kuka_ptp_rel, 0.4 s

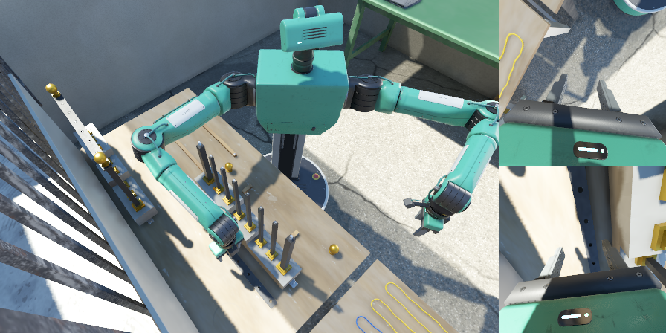R joints 99 41 -108 94 -85 77 8, 631 -234 84, 1 -2 -100, -68 73 -2, 68. L joints 103 72 -101 109 -86 90 111, 522 418 152, 0 0 -100, -96 28 0, 54. Torso joints 591. Base. Camera 939 -102 1121, -54 -7 -84, -7 100 -3

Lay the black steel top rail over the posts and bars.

R: PTP_REL {A1 -1.71, A2 -0.04, A3 -0.26, A4 -0.33, A5 -0.53, A6 -1.30, A7 -1.42}
